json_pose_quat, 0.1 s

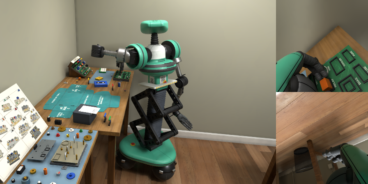R -200 -287 452, -95 32 -1, -20 -63 -75, 96, tips 15 -12 123, 21 106 124, 4 106 125, -13 107 122, -28 104 102. L 476 -1 850, 2 2 -100, -68 73 0, 27, tips 15 -25 125, 23 -67 125, 7 -68 125, -10 -42 58, -22 -41 52. Base. Camera -1123 1292 1546, 66 -64 -41, -67 -74 7
{"right": {"position": [-0.200, -0.287, 0.452], "rotation": [0.389, -0.686, -0.185, 0.586], "gripper": 0.096, "thumb": [0.015, -0.012, 0.123], "index": [0.021, 0.106, 0.124], "middle": [0.004, 0.106, 0.125], "ring": [-0.013, 0.107, 0.122], "little": [-0.028, 0.104, 0.102]}, "left": {"position": [0.476, -0.001, 0.850], "rotation": [0.011, -0.364, 0.931, 0.006], "gripper": 0.027, "thumb": [0.015, -0.025, 0.125], "index": [0.023, -0.067, 0.125], "middle": [0.007, -0.068, 0.125], "ring": [-0.010, -0.042, 0.058], "little": [-0.022, -0.041, 0.052]}, "base": [0.000, 0.000, 0.000]}

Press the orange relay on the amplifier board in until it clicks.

{"left": {"position": [0.476, -0.001, 0.851], "gripper": 0.028, "thumb": [0.015, -0.024, 0.125], "index": [0.023, -0.068, 0.125], "ring": [-0.010, -0.040, 0.062], "little": [-0.021, -0.040, 0.057]}}
